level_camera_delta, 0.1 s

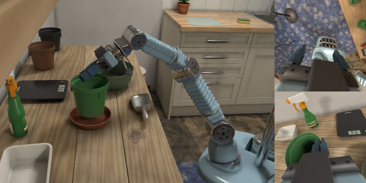R -166 406 857, -76 57 -32, -31 11 94, 9. L 540 477 494, 0 100 0, -80 0 60, 94. Camera 1420, 3 47 88, 100 -5 0

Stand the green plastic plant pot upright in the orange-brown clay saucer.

R499515499500500499491 L500500500500500500500
